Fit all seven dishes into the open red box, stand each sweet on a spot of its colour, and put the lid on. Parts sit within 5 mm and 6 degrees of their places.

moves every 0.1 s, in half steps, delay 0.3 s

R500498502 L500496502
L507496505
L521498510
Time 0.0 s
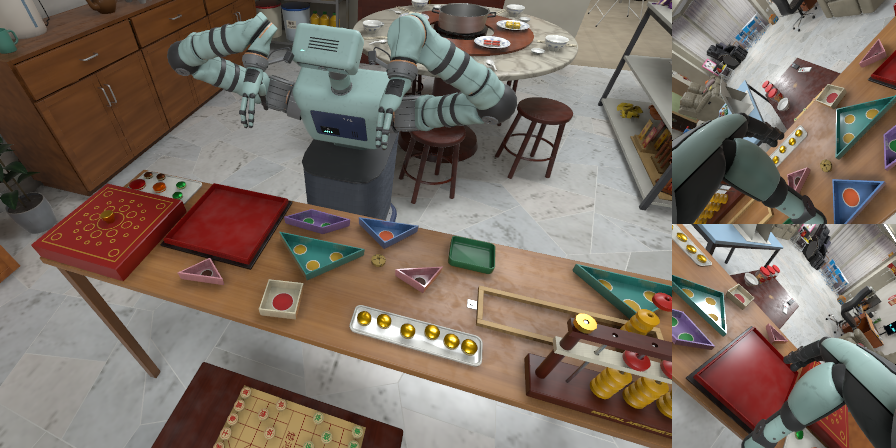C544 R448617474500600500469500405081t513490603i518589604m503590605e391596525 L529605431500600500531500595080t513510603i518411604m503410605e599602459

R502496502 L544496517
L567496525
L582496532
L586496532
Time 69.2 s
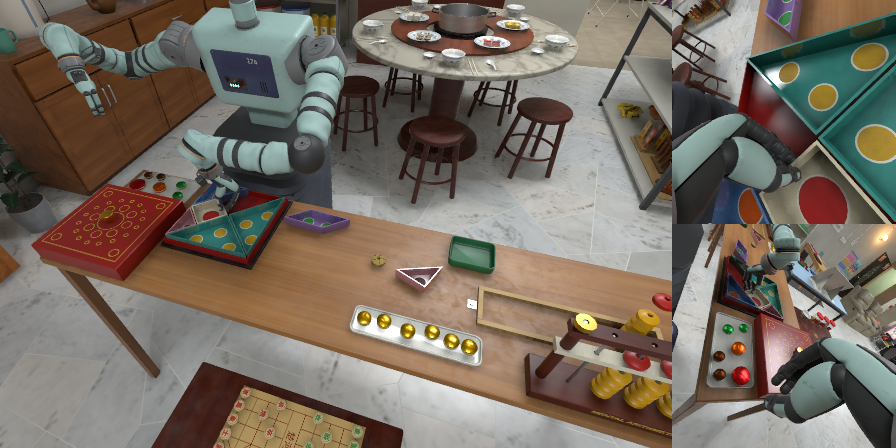C544 R326625500500600501554500416012t513527604i518552605m503552605e322621577 L420673445466592481419461456000t512467604i517455605m504454605e484618430

Lt500501500i500498500m500498500
Lt500501500i500498500m500498500
Lt500502500i500497500m500497500
Lt500504500i500496500m500496500
Lm500497500
hold
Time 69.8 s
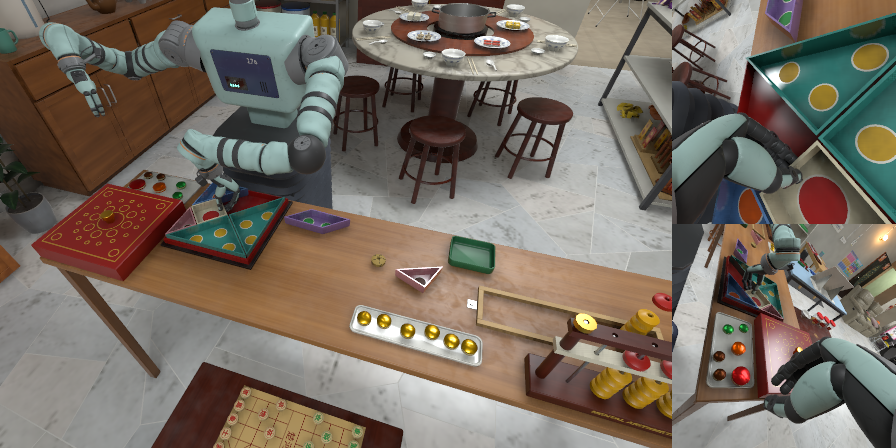C544 R326625500500600501554500416012t513527604i518552605m503552605e322621577 L420673445466592481419461456004t512469605i517453606m504452605e484618430

hold
Lt501500500
L502490500
L504478501t501501500i500498500m500499500
L506462501500498500500t500503500i500497500m500498500
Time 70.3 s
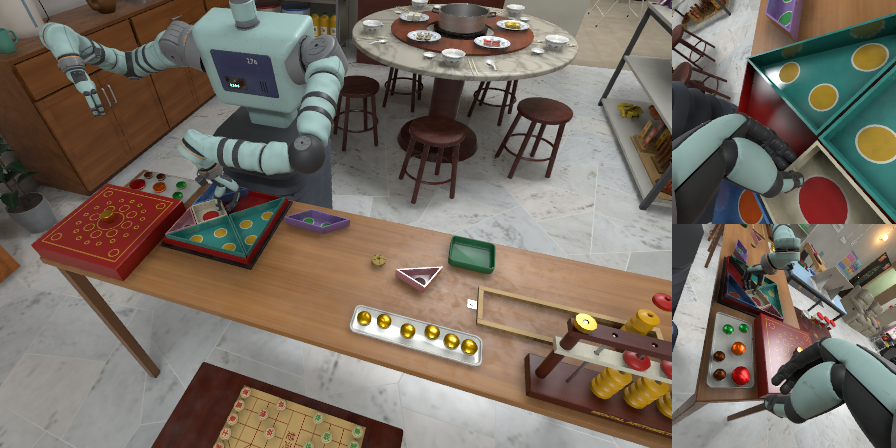C544 R326625500500600501554500416012t513527604i518552605m503552605e322621577 L420673445466592481419461456012t512473605i517449606m504448605e484618430

L512450498m500498500
L530448489502492500500e527466486
L552452478502486498500e551468486
L581468467502480498500
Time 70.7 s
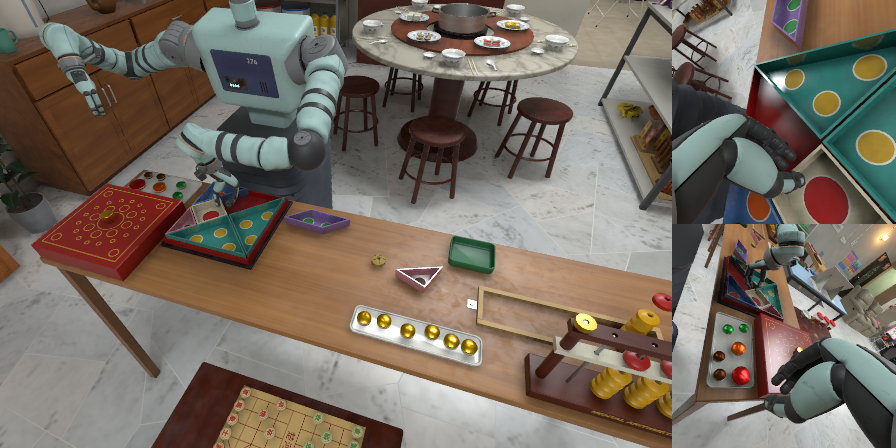C544 R326625500500600501554500416012t513527604i518552605m503552605e322621577 L420667445466592480419461456015t513475605i517447606m504447605e484615429

L602482458503476496500
L615492454503472496500
L620496451503470496500
L620498449503470494500
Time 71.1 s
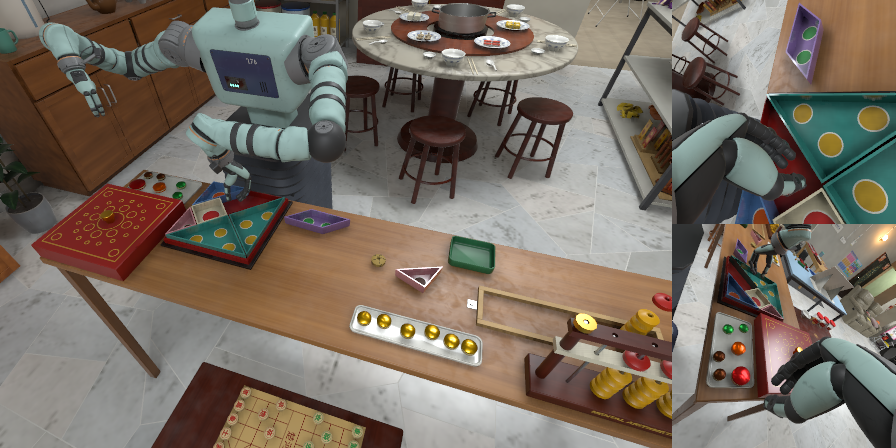C544 R326625500500600501554500416012t513527604i518552605m503552605e322621577 L434659439469592478425462446017t512476605i517446606m504446605e496607426

L620498449503470494500
L622498449503470496500
L622498449505470497500e589482549
L622498449505470497500
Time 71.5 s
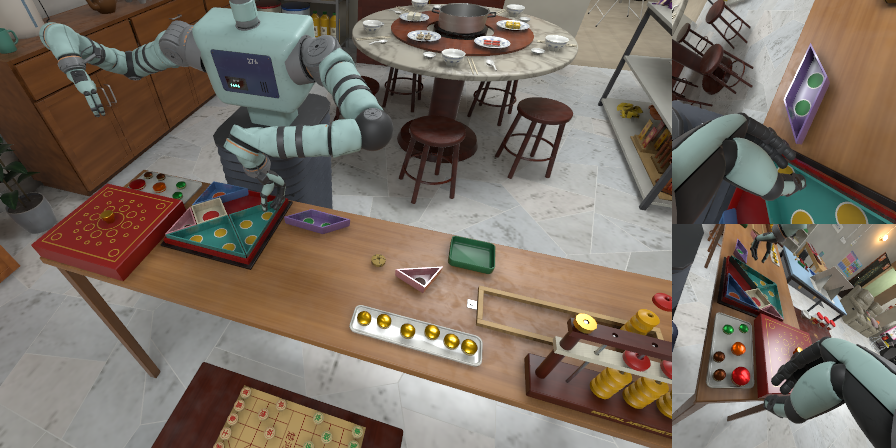C544 R326625500500600501554500416012t513527604i518552605m503552605e322621577 L460658428477594474438465429017t512476605i517446606m504446605e522602430

L622498449503470496500
L620496449503470496500
L620498451503470496500
L620498449503470496500
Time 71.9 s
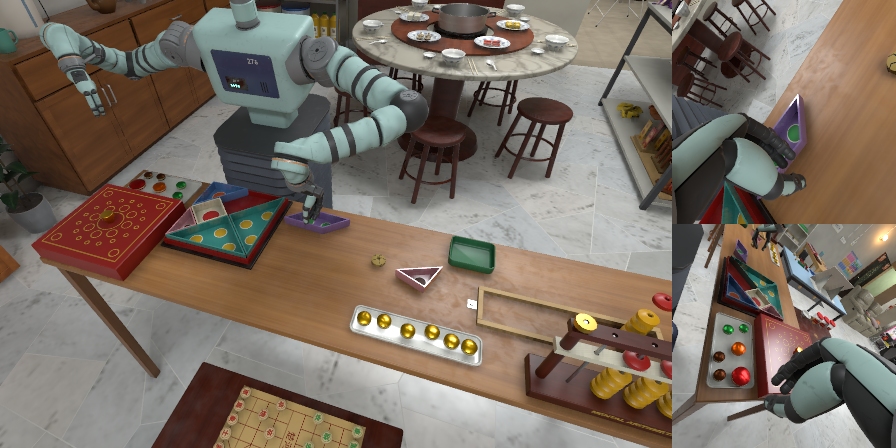C544 R326625500500600501554500416012t513527604i518552605m503552605e322621577 L487658416485595473456469416017t512476605i517446606m504446605e542597441

L620498449505470497500
L618496449504472499500
L618498451502472498500
L613502452502472498500
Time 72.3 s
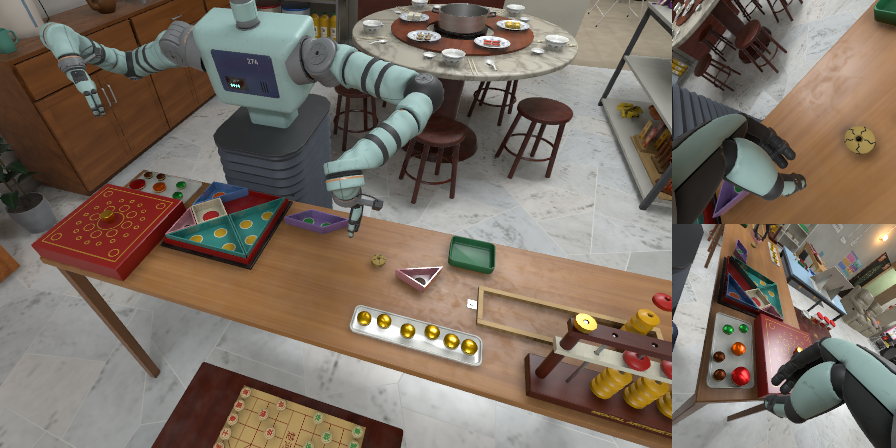C544 R326625500500600501554500416012t513527604i518552605m503552605e322621577 L514658405493596473476472407017t512476605i517446606m504446605e552592450

L605506455502474498500
L583512465502478498500
L559516475500484498500
L531514485500492498500
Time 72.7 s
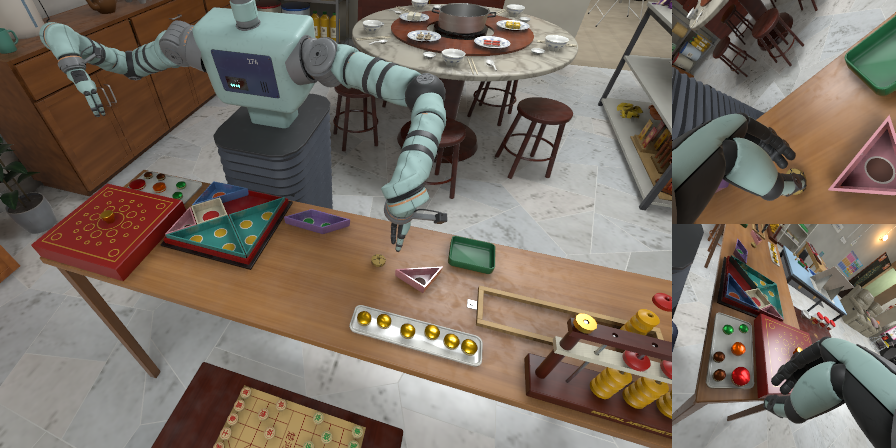C544 R327625500500600501554500416012t513527604i518552605m503552605e322621577 L540659394498597476497476403017t512476605i517446606m504446605e552592451

L511512494
hold
L500502502498500498500
hold
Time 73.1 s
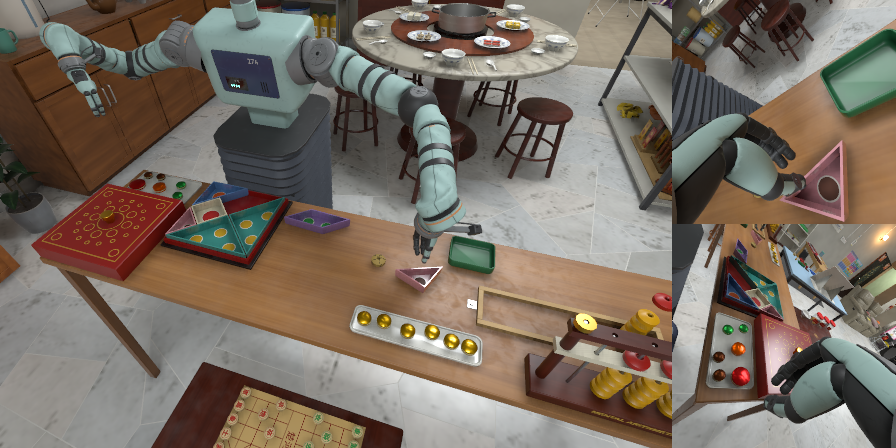C544 R327625499500600501554501416012t513527604i518552605m503552605e322621577 L552662389500597477507477403017t512476605i517446606m504446605e548597447

hold
hold
L498496502
L498500502
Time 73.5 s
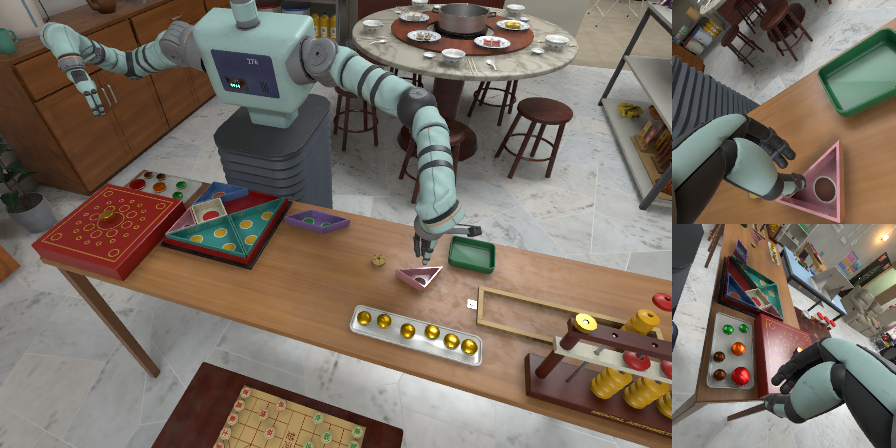C544 R327625500500600501554501416012t513527604i518552605m503552605e322621577 L552663389502597477506476403017t512476605i517446606m504446605e548598447

L498508500
L498518500502500500500
L498528500
L498534500
L498534500
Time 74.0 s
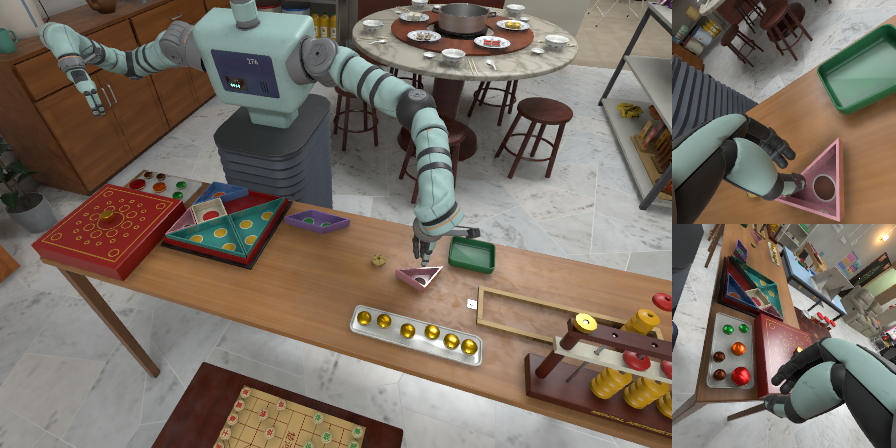C544 R327625500500600501554501416012t513527604i518552605m503552605e322621577 L552665389501597477506477403017t512476605i517446606m504446605e547599446

L500526502t500493500i500506500m500505500
L501516504
L500508502t500493500i500507500m500505500
Lt500493500i500507500m500506500
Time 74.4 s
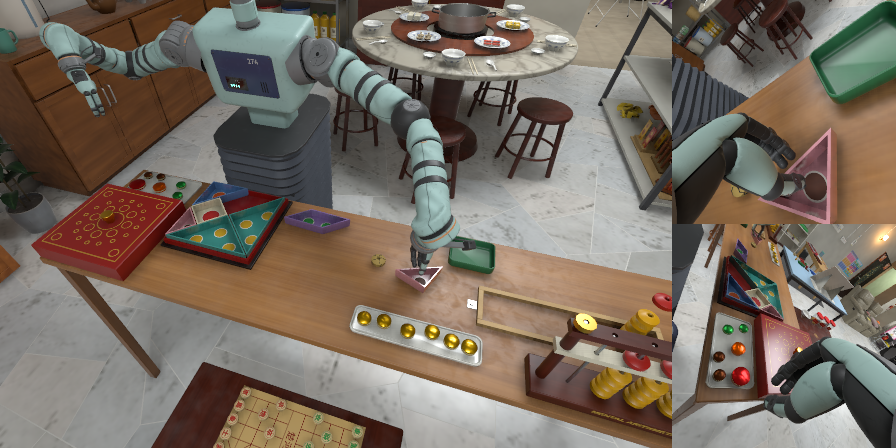C544 R327625499500600501554501416012t513527604i518552605m503552605e322621577 L551672388501597478506478403017t512476605i517446606m504446605e545604444

Lt500494500i500507500m500505500
Lt500495499i500502499m500506499
Lt501495498i500505498m500501499
Lt501491496i500505498m500501498
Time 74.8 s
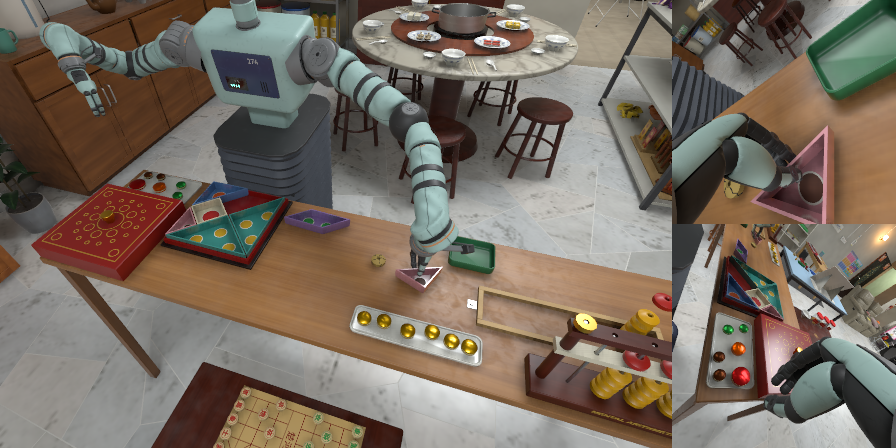C544 R327625500500600501554501416012t513527604i518552605m503552605e322621577 L551675388501597477506477403002t512468605i518453607m504453606e544606444

Lt501490496m500500499
Lt501491497i500502499m500501499
Lm500502499
hold
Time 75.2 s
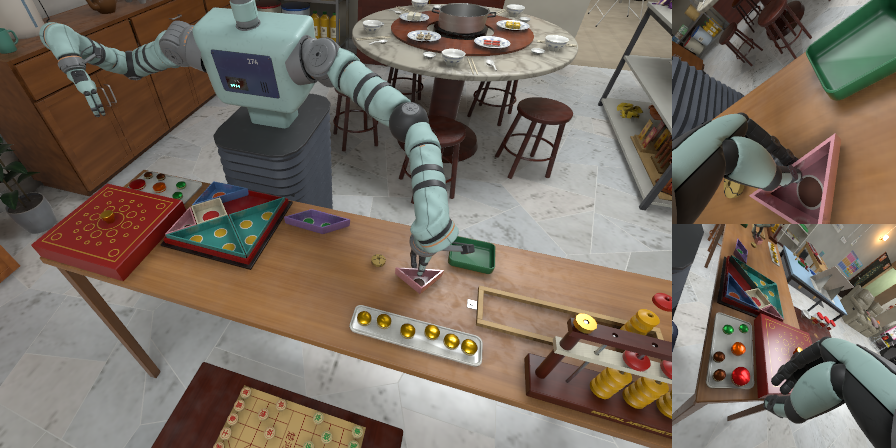C544 R327625499500600501554501416012t513527604i518552605m503552605e322621577 L551675388501597477506477403000t512468605i518458605m504454605e544606444

hold
L499488504
L499478504
L500464502
L500448502
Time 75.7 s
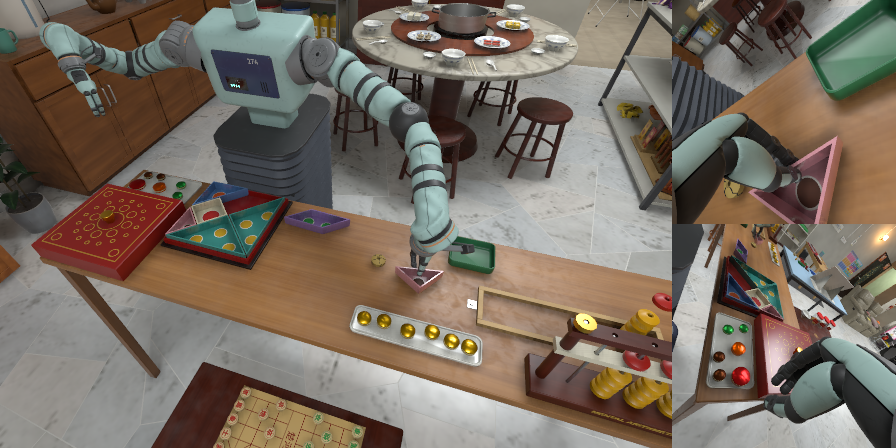C544 R327625499500600501554501416012t513527604i518552605m503552605e322621577 L551675388501597477506477403000t512468605i518458605m504454605e544606444

L495436505500502500500
L486430510t503491497
L471438517500502500500
L457454525500504500500
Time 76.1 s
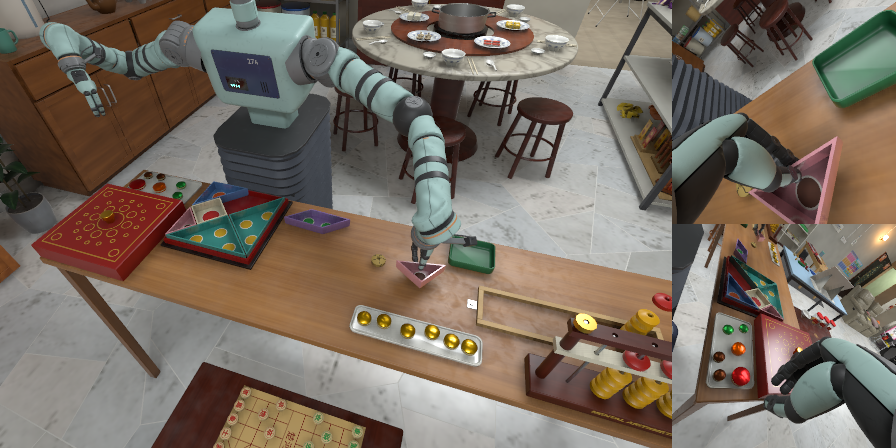C544 R327625499500600501554501416012t513527604i518552605m503552605e322621577 L551667389501597477506477403000t512468605i518458605m504454605e546601445

L440472533502506502500e514468514
L424484540502506502500
L418492545500506500500
L413496548500508500500
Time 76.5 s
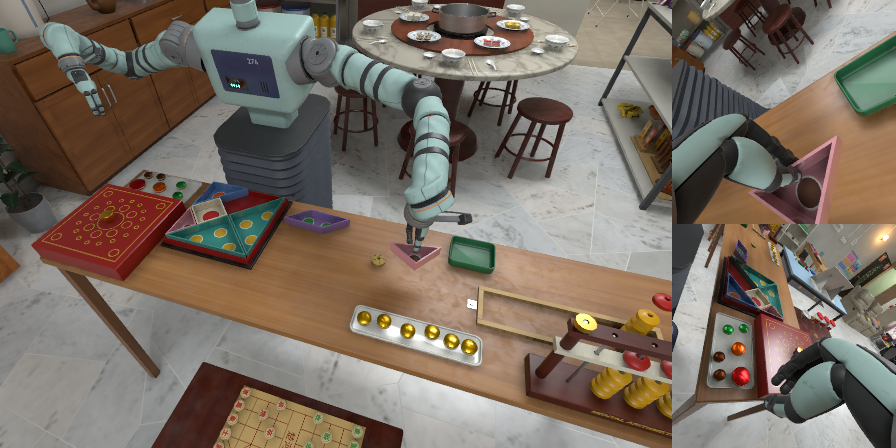C544 R327625500500600501554501416012t513527604i518552605m503552605e322621577 L545655392502597477504477403000t512468605i518458605m504454605e551593449

L411498548502508502500
L411498546502508502500
L411498546502508502500
L411498548502508502500
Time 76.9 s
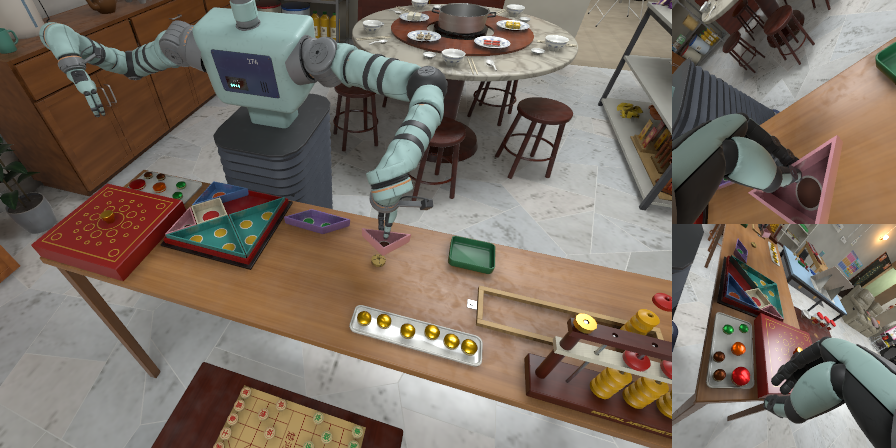C544 R327625499500600501554501416012t513527604i518552605m503552605e322621577 L528653401501597477498477403000t512468605i518458605m504454605e553588452

L411498548500508502500
L411498548500508502500
L413498548502508502500
L413498546502508502500
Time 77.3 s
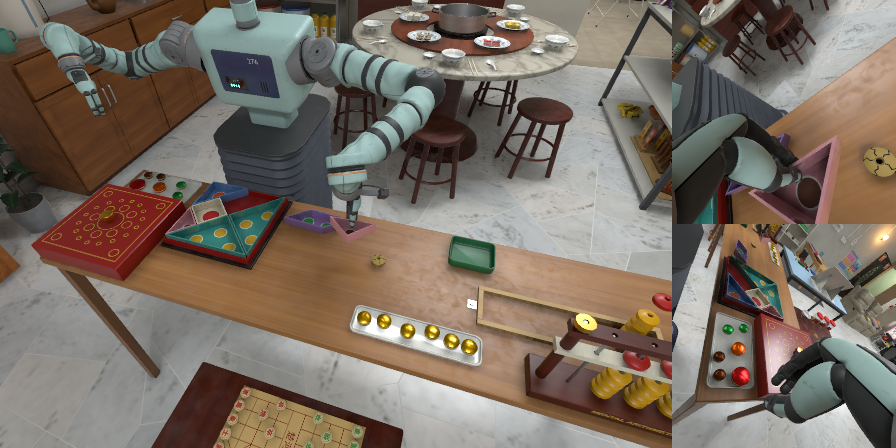C544 R327625499500600501554501416012t513527604i518552605m503552605e322621577 L511653409499597477493477403000t512468605i518457606m504454605e551589450

L411498546502508502500
L411496548500508502500
L413496548500508500500
L415496547500508500500
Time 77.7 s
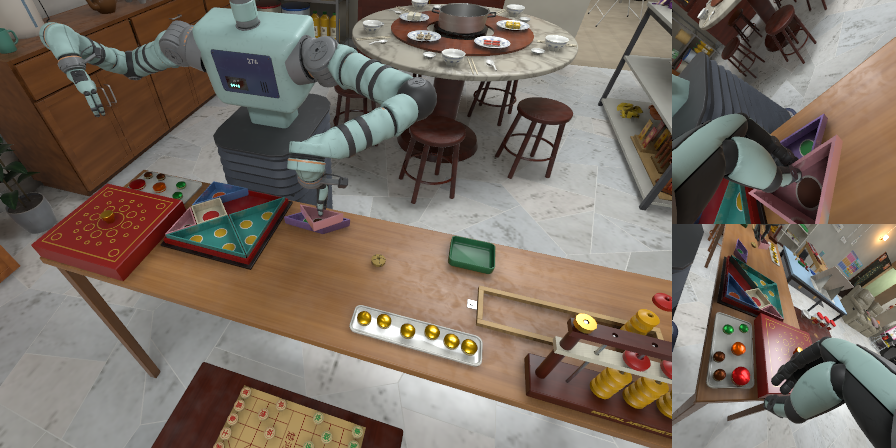C544 R326625500500600501554501416012t513527604i518552605m503552605e322621577 L489653421497597477487477404000t512468605i518457606m504454605e545593444

L415498547502508502500
L415498547502508502500
L415498547500506502500
L415496547500506502500
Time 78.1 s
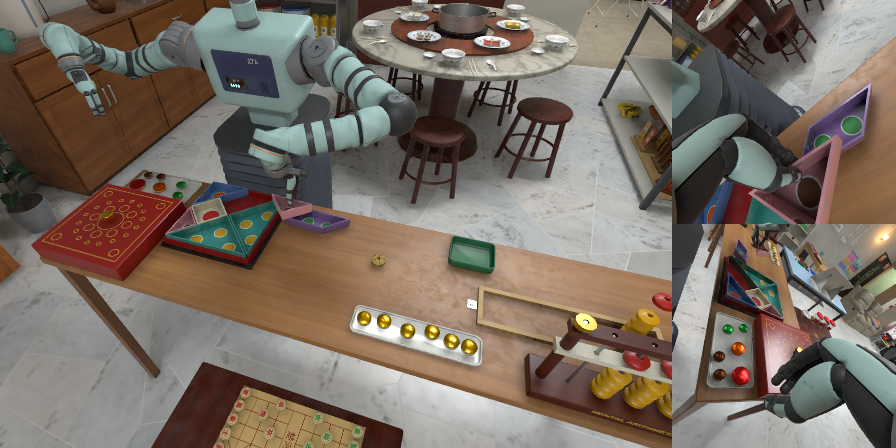C544 R326625500500600501554501416012t513527604i518552605m503552605e322621577 L469653431496597477481477405000t512468605i518457606m504454605e533597435

L415496547500508502500
L418500545500508502500
L431510539502506502500
L444520531502506502500
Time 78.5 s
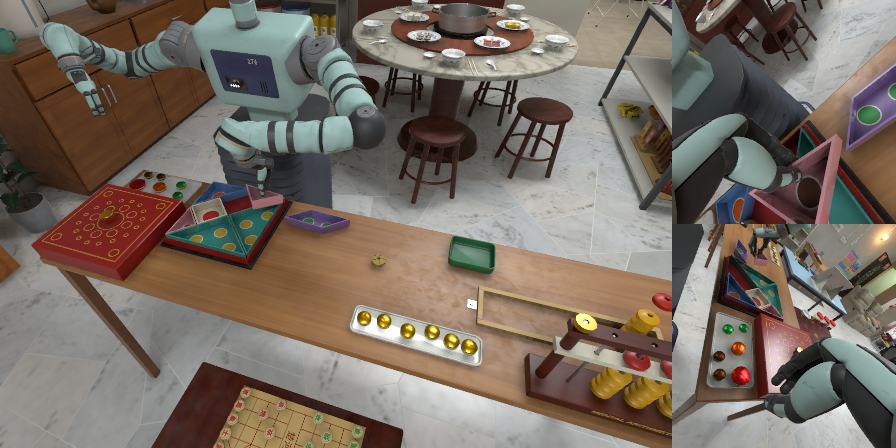C544 R326625500500600501554501416012t513527604i518552605m503552605e322621577 L452653439495597478476477406000t512468605i518457606m504454605e515601428

L460524522500504502500
L475524514
L490522509
L499516504
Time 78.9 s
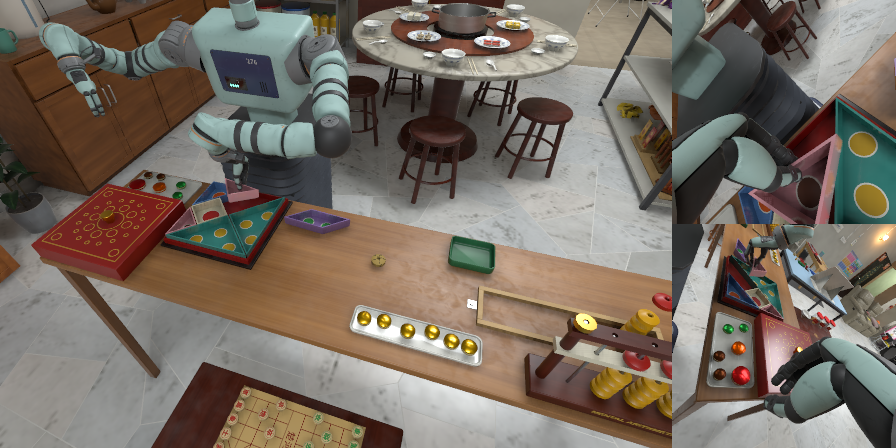C544 R326625500500600501554501416012t513527604i518552605m503552605e322621577 L433656449494598479470478407000t512468605i518457606m504454605e498605426

L504508501
hold
hold
hold
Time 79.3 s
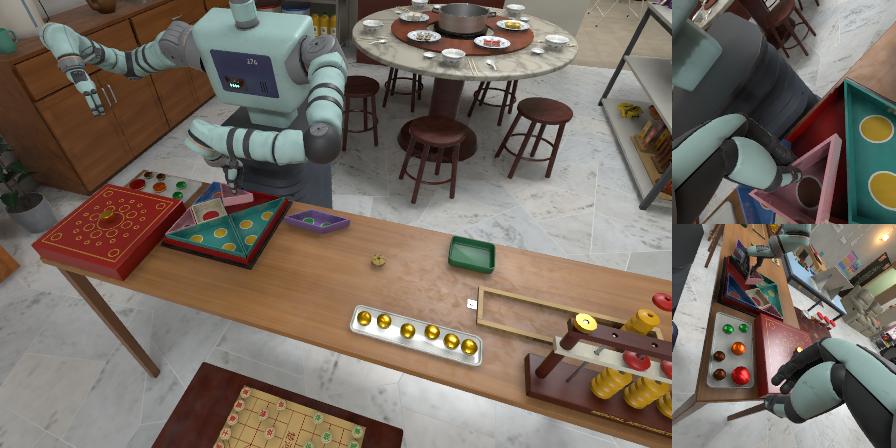C544 R326625500500600501554500416012t513527604i518552605m503552605e322621577 L430661451493597478470477407000t512468605i518457606m504454605e494609426

L502498502500498498500
L500502500502492498500
L500506500505486497500
L500508500505482497500
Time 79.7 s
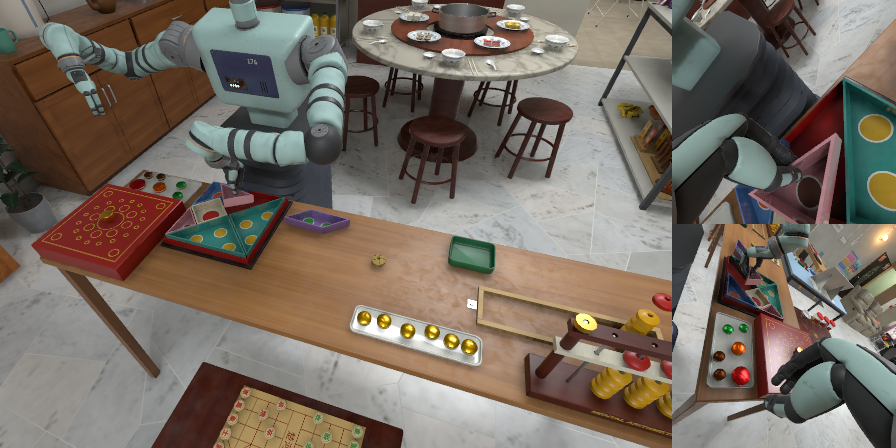C544 R326625500500600501554500416012t513527604i518552605m503552605e322621577 L430662451493597478470477407000t513468605i518457606m504454605e494609427

L502512500505484497500
L502516500504488499500
L502520500
L500520500500498500500
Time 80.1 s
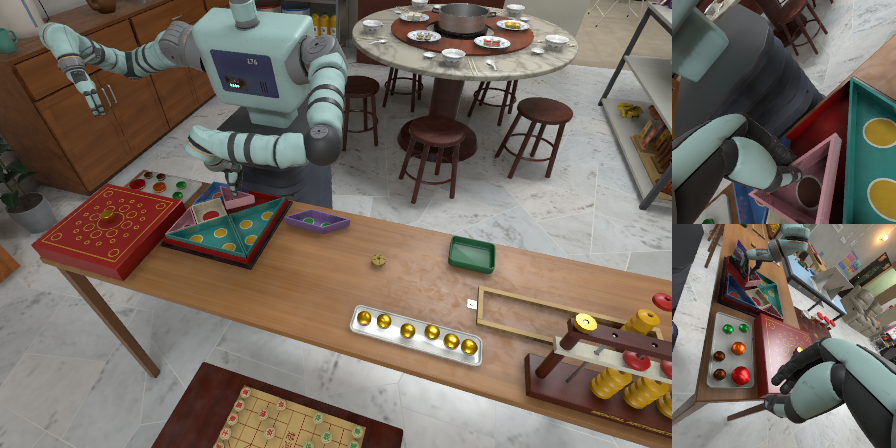C544 R326625500500600501554500416012t513527604i518552605m503552605e322621577 L430664451497598481478481404000t513468605i518457606m504454605e494610427

L500522498
L500520498
L500514500
L500508500
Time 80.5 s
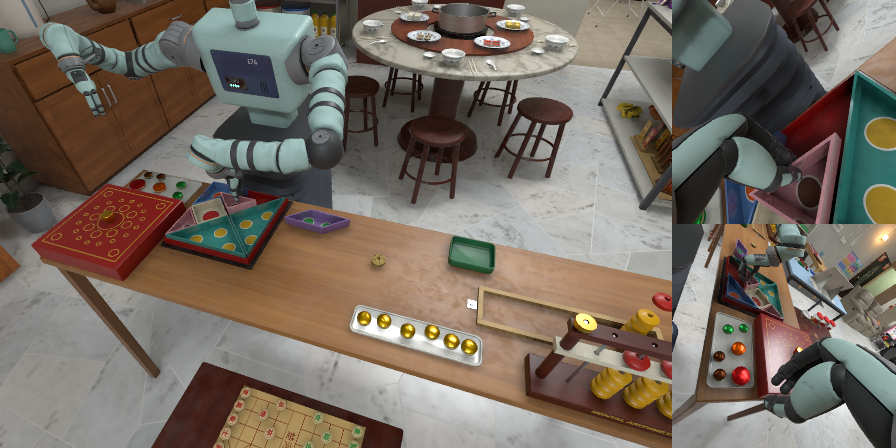C544 R326625500500600501554500416012t513527604i518552605m503552605e322621577 L429668451499598483484483403000t513468605i518457606m504454605e494614428

L502502500
hold
hold
Lt502493498m500501500
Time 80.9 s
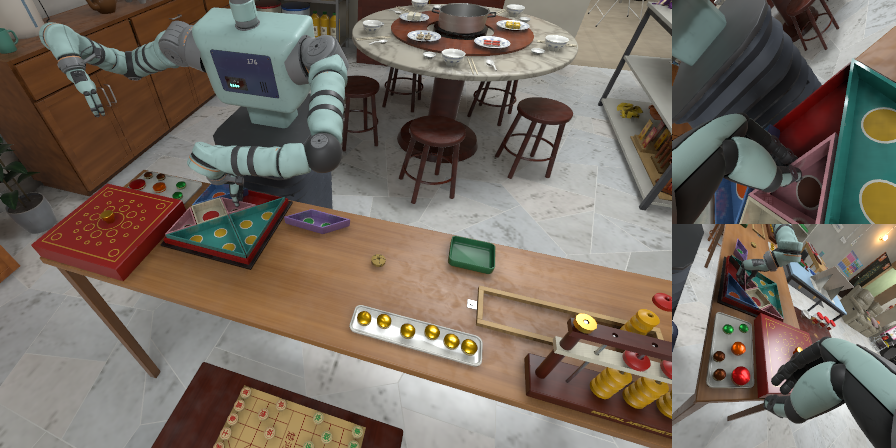C544 R326625500500600501554500416012t513527604i518552605m503552605e322621577 L429672450500598483484483403000t513468605i518457606m504454605e494616429

L502498500t501498500i500501500
Lt500501500i500499500m500499500
Lt500501500
Lt500502500i500498501m500497500
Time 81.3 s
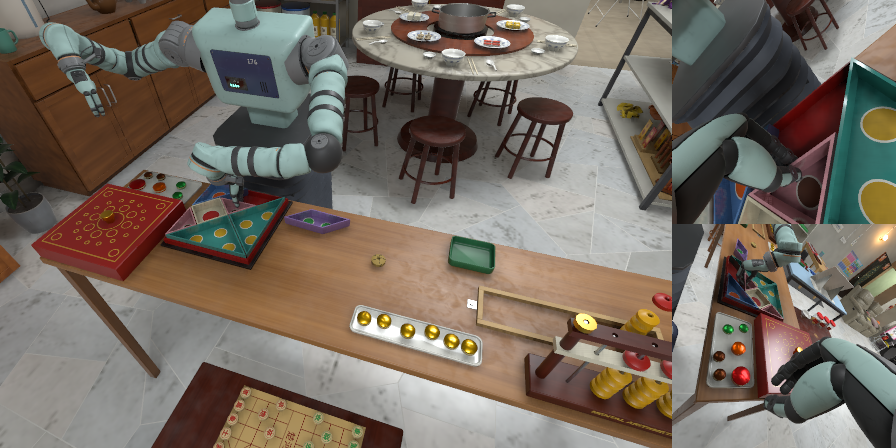C544 R326625500500600501554500416012t513527604i518552605m503552605e322621577 L429672450499598483484483403000t513468605i518457606m504454605e494616429

Lt500502500i500497501m500497500
Lt500505500i500493500m500494500
Lt500503499i499493499m500496500
Li500495499m500499500
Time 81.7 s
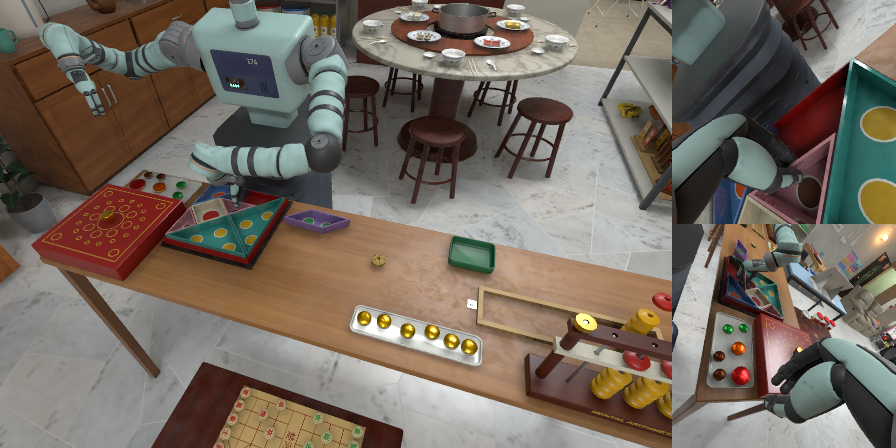C544 R326625500500600501554500416012t513527604i518552605m503552605e322621577 L429673450499598483484483403003t512470605i518455606m504452605e494617429

hold
L502496502
L502488502
L502476500t500502500i500498499m500497500
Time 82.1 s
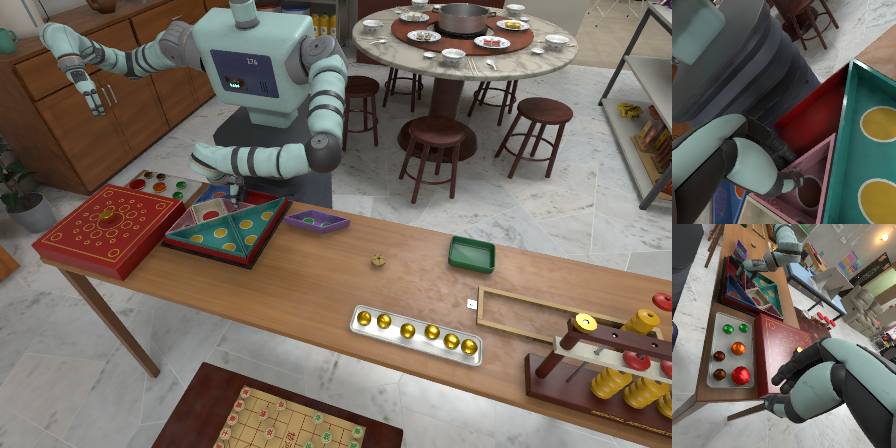C544 R326625500500600501554500416012t513527604i518552605m503552605e322621577 L429673450499598483484483403012t512473604i518449606m504448605e494617429

L504458501
L502442500
L502434502i500499500
L502436502
